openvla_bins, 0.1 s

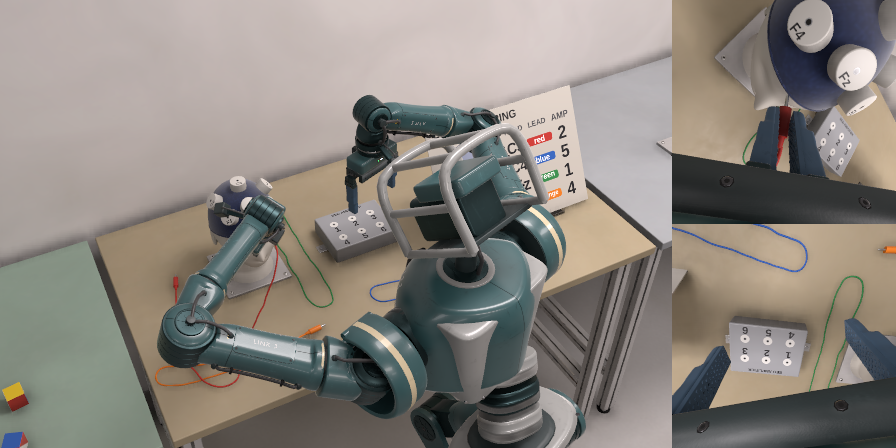R 79 -65 1767, 3 75 66, -70 49 -52, 110. L -161 24 1714, -12 19 97, 51 -83 23, 11. Base. Camera 2116, -3 -75 -66

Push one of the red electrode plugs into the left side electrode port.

128 128 128 128 128 128 255 133 117 129 127 123 115 1 128 128 128
